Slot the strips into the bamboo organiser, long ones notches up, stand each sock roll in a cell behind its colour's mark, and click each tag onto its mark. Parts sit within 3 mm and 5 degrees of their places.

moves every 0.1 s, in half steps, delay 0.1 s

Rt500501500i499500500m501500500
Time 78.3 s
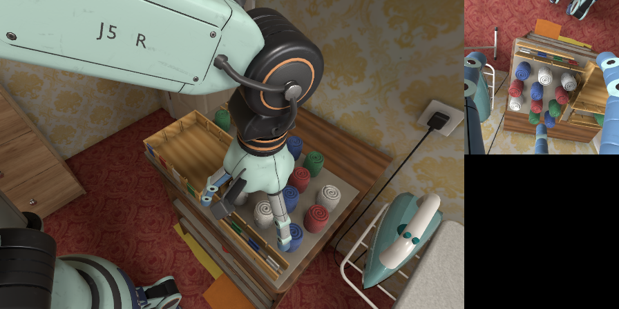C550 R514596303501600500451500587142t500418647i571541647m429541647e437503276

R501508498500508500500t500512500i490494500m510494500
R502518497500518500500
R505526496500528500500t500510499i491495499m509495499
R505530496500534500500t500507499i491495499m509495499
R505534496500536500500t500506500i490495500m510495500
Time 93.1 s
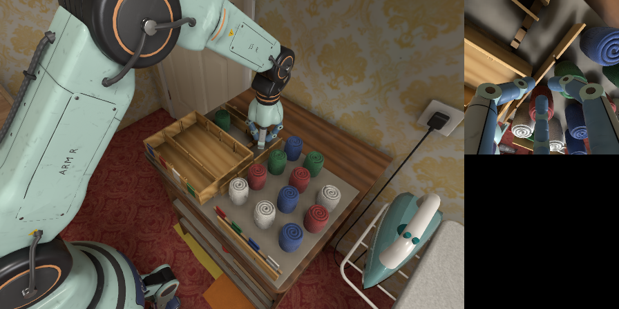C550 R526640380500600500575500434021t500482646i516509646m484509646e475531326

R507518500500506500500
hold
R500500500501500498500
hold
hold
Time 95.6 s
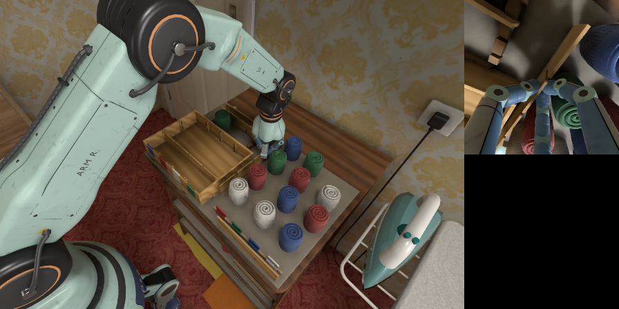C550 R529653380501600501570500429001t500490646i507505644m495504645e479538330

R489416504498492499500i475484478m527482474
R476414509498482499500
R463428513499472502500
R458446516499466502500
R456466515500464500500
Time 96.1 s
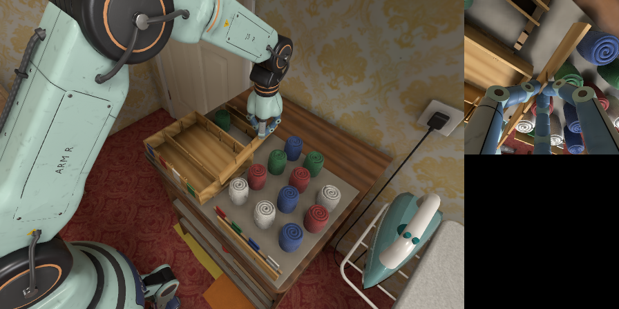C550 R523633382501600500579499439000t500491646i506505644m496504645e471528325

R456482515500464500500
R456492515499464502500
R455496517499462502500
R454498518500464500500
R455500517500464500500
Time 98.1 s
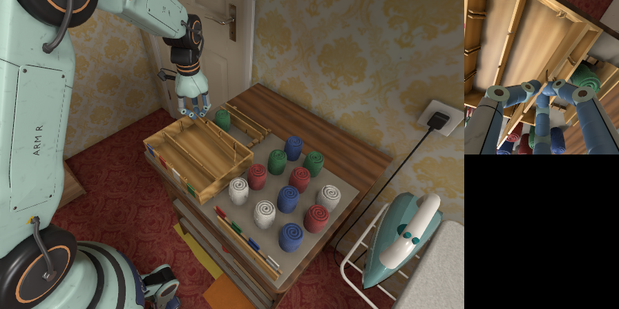C550 R475633400502600500574499567000t500491646i506505644m496504645e451522331

R497520500500498500500
hold
R500500500
hold
R500502500498500499500
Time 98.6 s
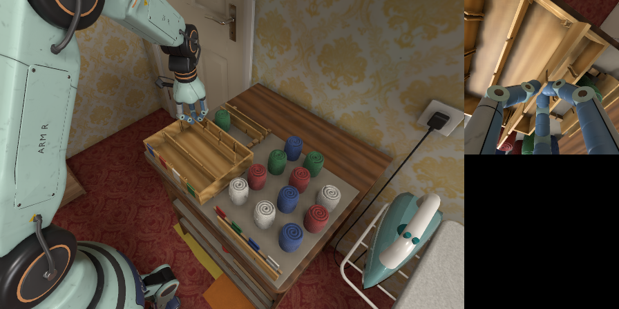C550 R473638400502600500571499570000t500491646i506505644m496504645e452523333

R499510502494500498500
R499516502490500497500
R498512499492500497500
R500504500497500498500
hold
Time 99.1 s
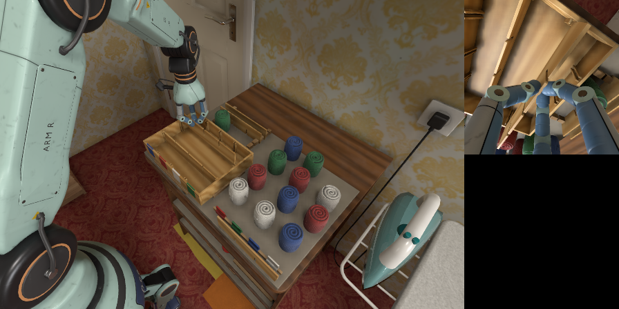C550 R473640400504600494571501570000t500491646i506505644m496504645e452526336

R500500500
hold
R498506499
R498514499
R500516500
R502514501
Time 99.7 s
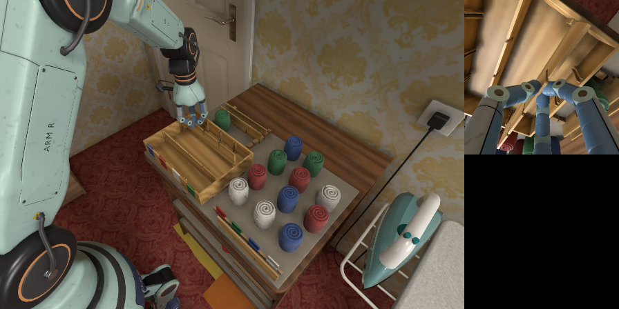C550 R473642400504600494571501570000t500491646i506505644m496504645e452526337

R500508500
hold
hold
R500500500
R500502500
R500514500
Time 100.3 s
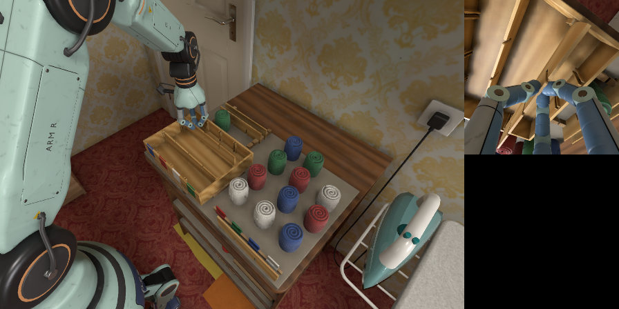C550 R473644400504600494571501570000t500491646i506505644m496504645e452527338

R500524500
R500530500
R500534500
R500534500
R500528500t500519489i481488485m521486482
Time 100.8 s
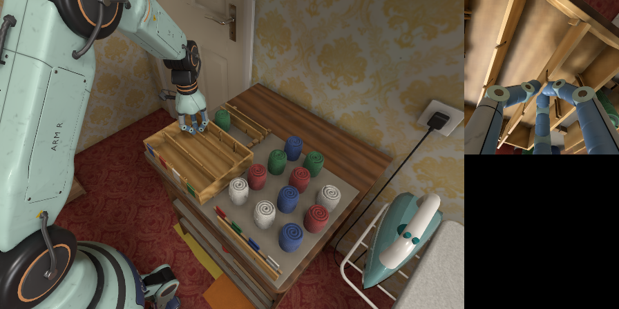C550 R473650400504600494571501570000t500491646i506505644m496505645e453530341

R500516500t500507497i493496496m508495495
Rt500499500i501500500m499500500
Rt500497500i503501500m498501500
Rt500496500i503501500m497502500
Ri501500500
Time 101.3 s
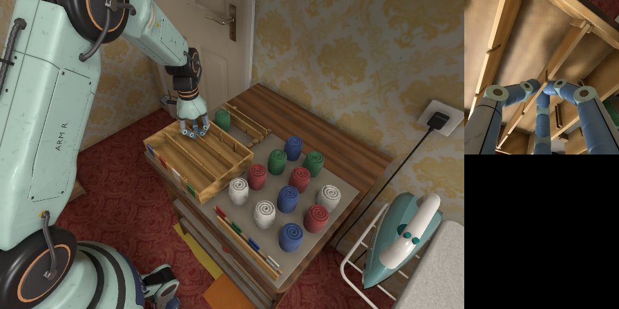C550 R473654400504600494571501570004t500488646i508506644m494506646e454532343

Rm498501500
hold
hold
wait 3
R500480500
R500460497
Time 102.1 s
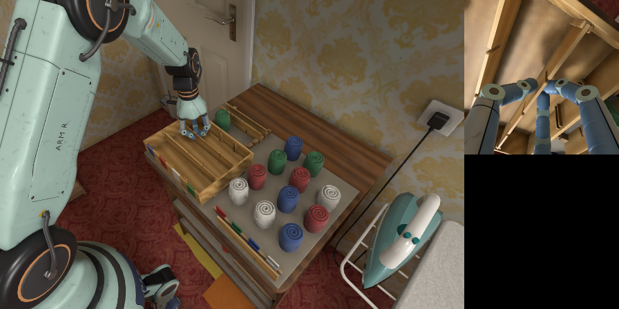C550 R473654400504600494571501570009t500485646i509507645m492507646e454532343

R506442482m497501500
R516434462t500498500i504502501m494502500
R529446434502500501500t500497500i505502501
R537466413i505502501m495501501
R542484404500500503500i503501501
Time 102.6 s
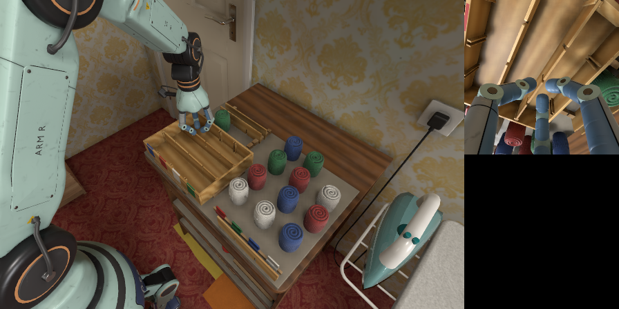C550 R477639389504600496571500570016t500483646i513508645m487509646e453522331

R544494401i502501501
R544498401500500500500
R542500399500500500500
R541500401502500501500
R542500404
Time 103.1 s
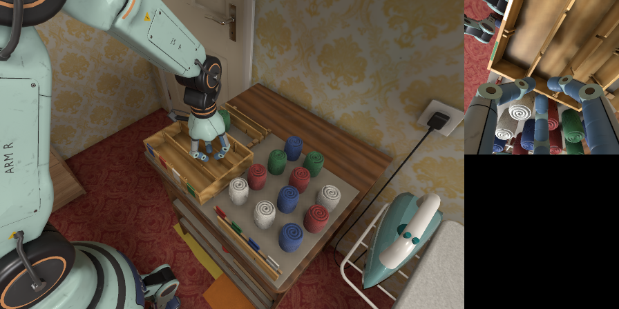C550 R489638362502600497571500570019t500483646i515509646m485509646e454514314

R542500399500500500500
R543500402500500500500
R542500404
R543500402500500500500
R542502404502500501500
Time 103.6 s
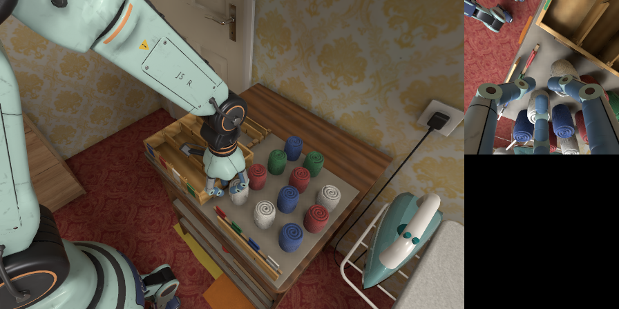C550 R501638334502600499571500570019t500483646i515509646m485509646e454510302

R542504404
R540510410500500500500
R536516422
R525524446
R514528471
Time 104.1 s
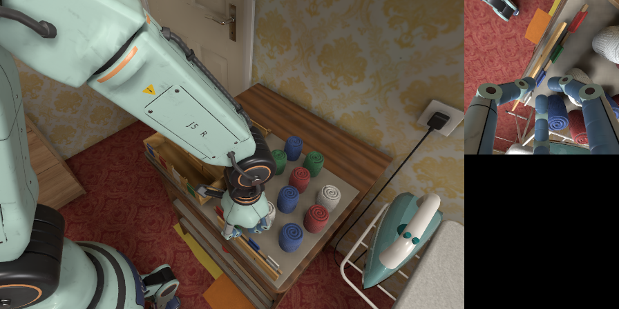C550 R511641310501600501571499570019t500483646i515509646m485509646e458509295

R507518490
R501506498
R500500500500500500500
R500500500
hold
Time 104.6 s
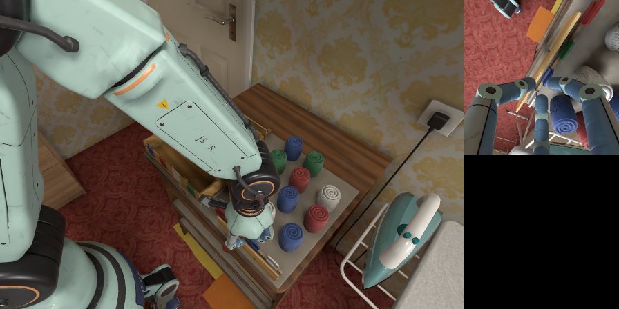C550 R513644308501600500571499570019t500483646i515509646m485509646e462511295

R500504500
R500516500
R502530501
R502538501
R501538498
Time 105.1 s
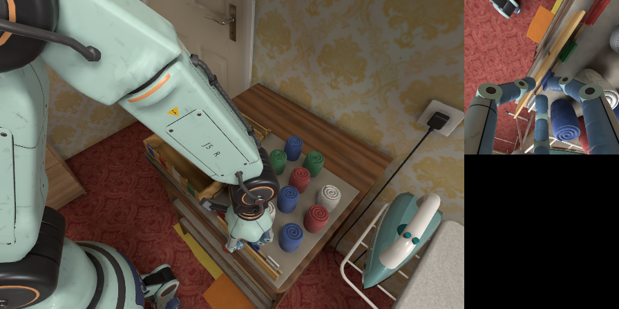C550 R513648308501600500571499570019t500483646i515509646m485509646e465513296

R498534499
R500524500t500504500i496498500m504498500
R500512500
R500506500t500504500i496497500m504497500
Rt500504500i496497500m504497500
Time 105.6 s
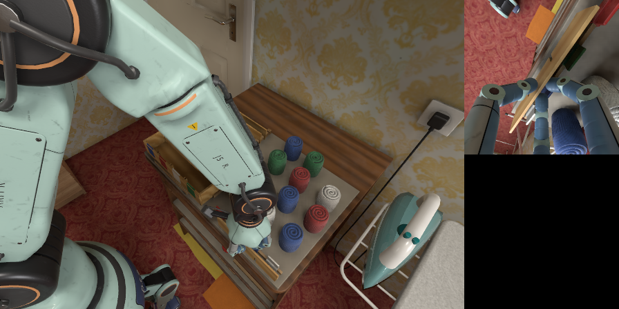C550 R513655308501600500571499570013t500486646i512507646m488507647e471516298

R500500500t500504500i496497500m504497500
Rt500502500i496497500m505497500
Rt500499500i500500499m505497500
R500496500i501500499m505497499
R500482500t500507497i492495496m507496496
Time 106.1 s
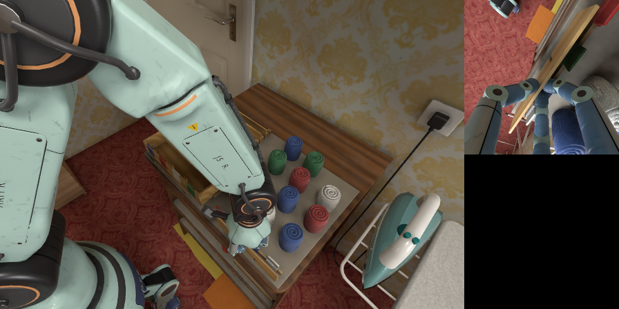C550 R513655308501600500571499570006t500487647i509505647m493505648e471516298

R499462502t500518491i480488487m518489486
R498436506500496500500t500526484i471483477m526484476
R495416514500490500500t500526483i471483474m528483473
R489418529500480500500
R483428542500472500500
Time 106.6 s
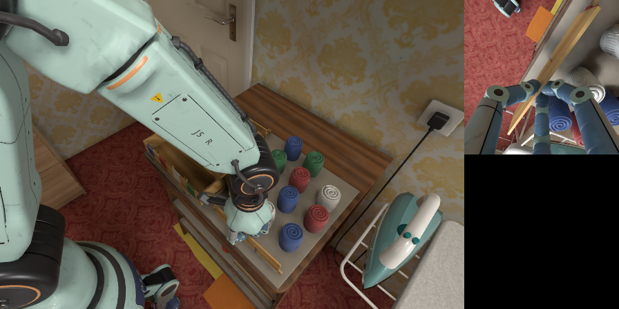C550 R512639310501600500567499574000t500490646i506504645m496504646e460510295

R481450548499466502500
R479468552499464502500
R480484550502464501500
R480494550502464501500
R479498552502464501500
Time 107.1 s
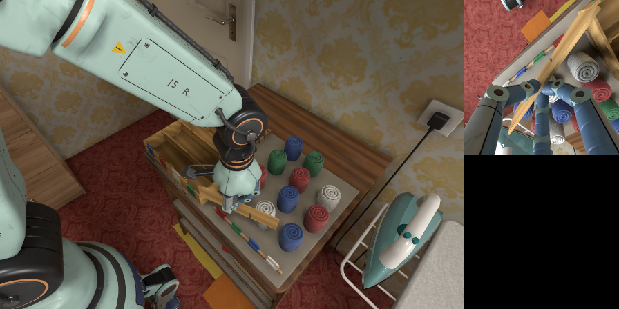C550 R506629324501600500539499592000t500490646i506504645m496504646e449507294

R479500552500464500500
R479500552500462500500
R479500554502462501500
R479500552502464501500
R479500549500466500500
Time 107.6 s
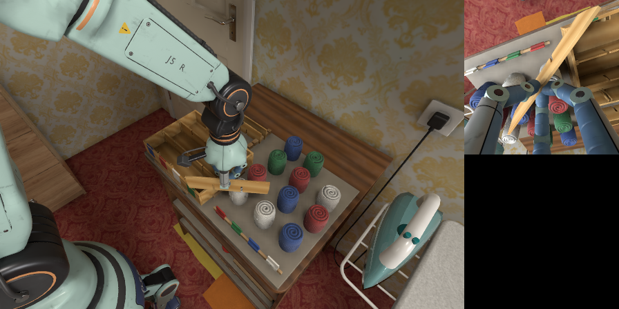C550 R500629339501600500505500600000t500490646i506504645m496504646e450507298

R480500550500464500500
R479500552502464501500
R479500552502464501500
R480500550502464501500
R479502552502464501500
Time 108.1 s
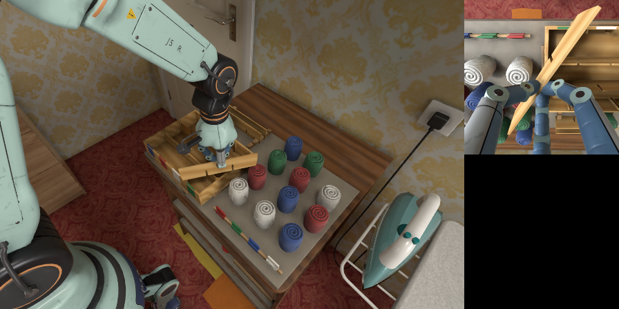C550 R494629353501600500471500596000t500490646i506504645m496504646e451509303

R479504552500464500500
R480506550500464500500
R480512550503464500500
R480524550503466500500
R482534544500468500500
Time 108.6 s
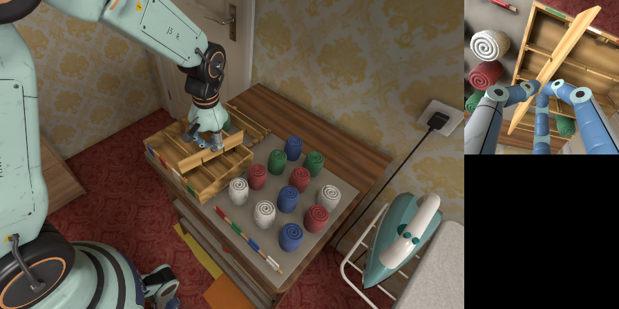C550 R489631367501600501440500580000t500490646i506504645m496504646e452511310

R489538529500480500500
R495536514502490501500
R498522503
R500506500
hold
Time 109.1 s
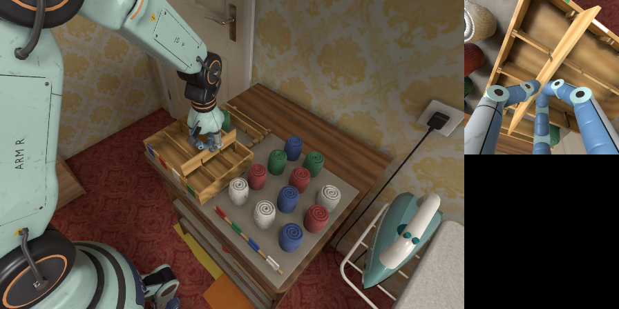C550 R487639373500600501430500571000t500490646i506504645m496504646e455516318

hold
R502504501498498499500
R502510501496496499500
R500508503
hold
hold
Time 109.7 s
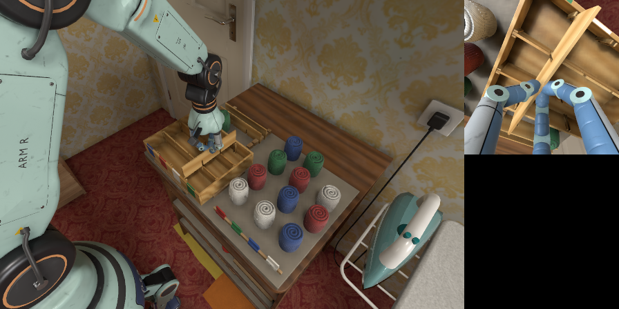C550 R487641373501600499428501570000t500490646i506504645m496504646e456517319

hold
R500506500
R500512500
R500514500
R500514500
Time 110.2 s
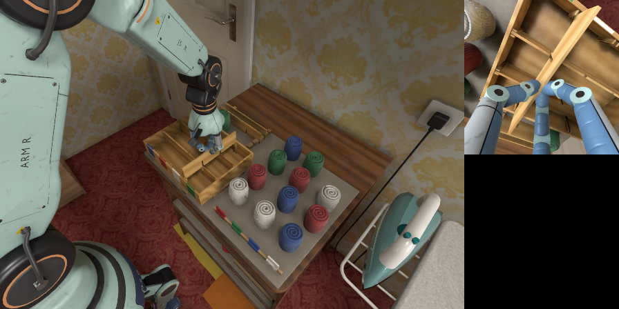C550 R487642373501600499428501570000t500490646i506504645m496504646e456517320

hold
hold
hold
R498512499
R498524499
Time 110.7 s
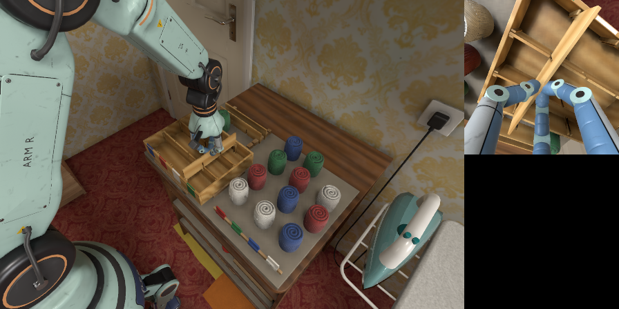C550 R487644373501600499428501570000t500490646i506504645m496504646e457518321

R500530500
R501532498
R501530498
R500526500t500519489i478486483m522486482
R500514500t500507497i492495495m508495495
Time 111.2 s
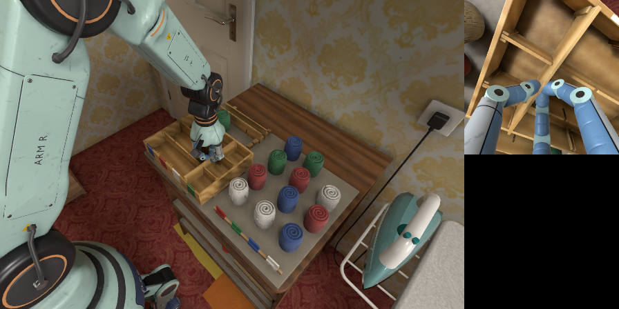C550 R487652373501600499428501570000t500490646i505504645m496504646e460521325

Rt500499500i501500500m499500500
Rt500497500i503501500m498501500
Rt500495499i504502499m496502499
Rt500494500i505502500m493503500
Rt500497500i506502501m492503500
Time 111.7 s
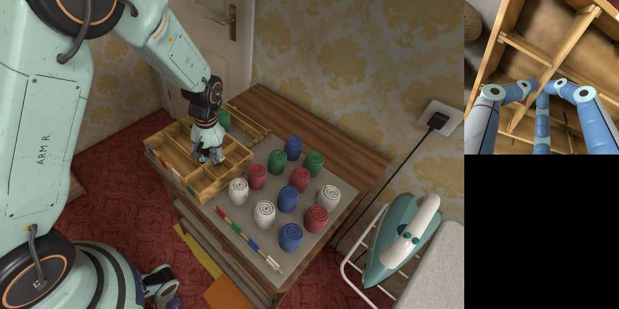C550 R487653373501600499428501570008t500485646i509506645m492506646e460522326

Rm494502501
Rt500501500m497501501
hold
hold
R500482500500502500500
R502462504500504500500
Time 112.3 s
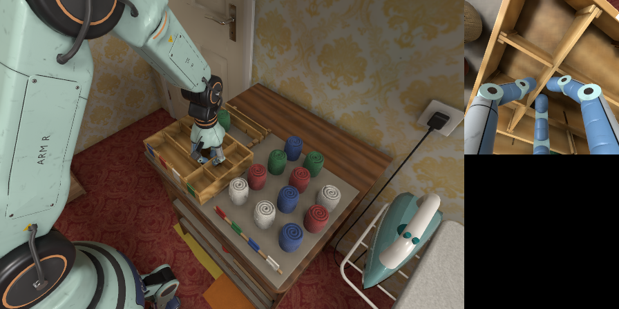C550 R487653373501600499429501570017t500484646i514508646m485509647e460522326

R508448516500514500500
R512442527500526500500i499500500m502499499
R517454535500532500500i500500501m501499499
R517470538500536500500m501500500
R518484536500536500500
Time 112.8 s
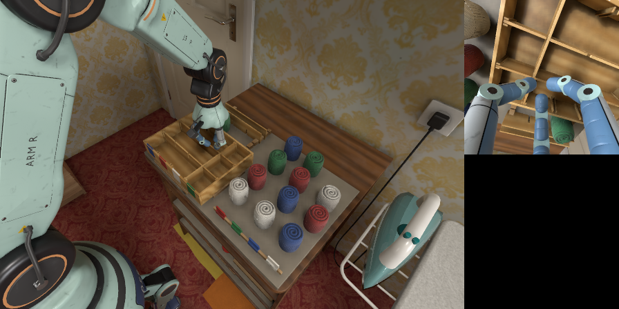C550 R490640379501600499445501583016t500484646i514508647m486508646e457519322

R518490536500536500500
R519496539500538500500
R519500539500536500500
R520500537501536498500
R520500537501536498500
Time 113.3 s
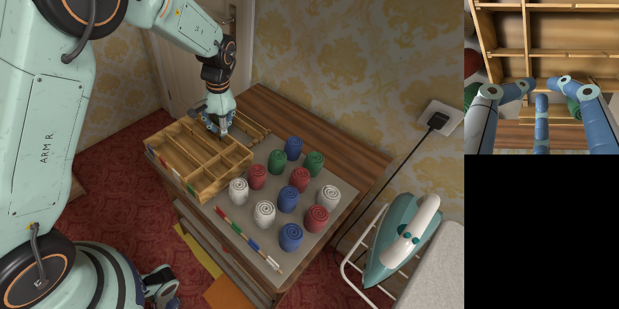C550 R494638388500600499474501596017t500484646i514508647m486508647e460523328

R518500536501538498500
R518500536501538498500
R518500536500536500500
R519500539502536501500
R519500539503536500500
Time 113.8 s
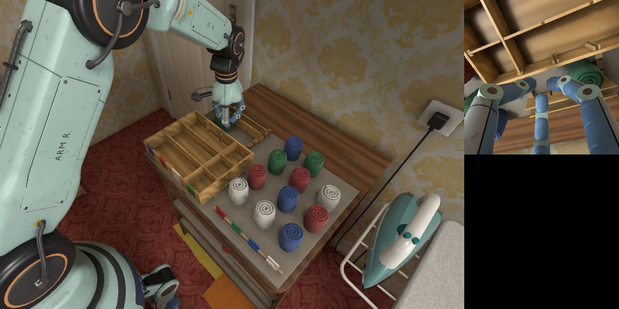C550 R500638399500600499513501599017t500484646i514508647m486508647e463529334

R518502536501536498500
R518502536501536498500
R518502536501536498500
R519504539500536500500
R517506538500536500500
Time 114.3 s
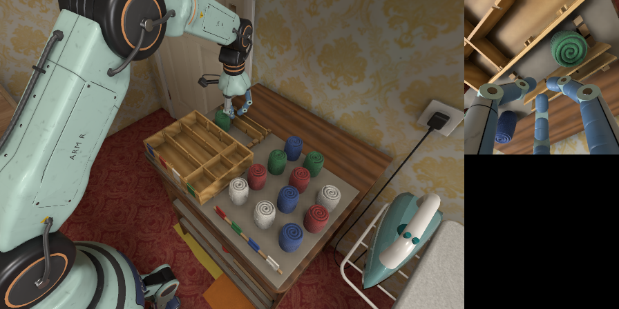C550 R505638410500600500546500589017t500484646i514508647m486508647e466537340

R518510536503536500500
R518514533503534500500
R514522525500526500500
R507526518500516500500
R504518508
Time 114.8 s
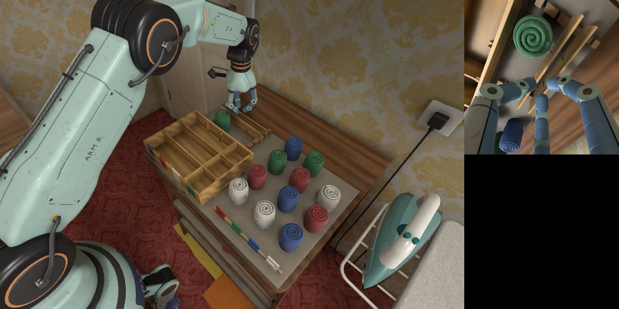C550 R509642418500600500570500571017t500484646i514508647m486508647e469547347

R502506501501502498500
hold
hold
R500516500
R500530500
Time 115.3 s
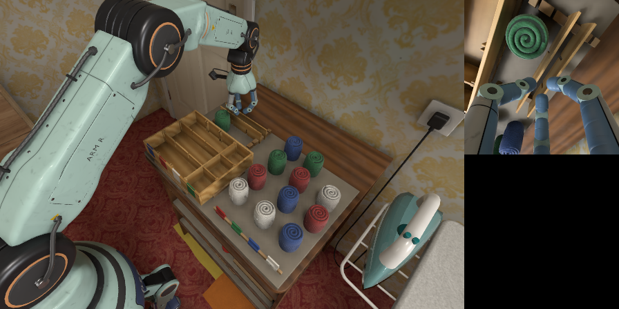C550 R509644419501600500572499570017t500484646i514508647m486508647e469549348

R500538500
R500540500
R500534500
R501522498t500504500i495497499m504497500
R501512498
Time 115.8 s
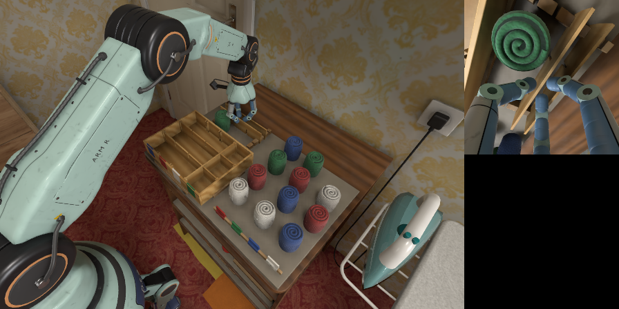C550 R509654419500600500571499570016t500484646i514508647m486508647e471553350

R500506500t500504501i495497500m505497500
Rt500504500i496498500m505497500
Rt500500499i496497500m505497500
Rt500499499i500500499m505496499
Rt500507497i493495496m507495495
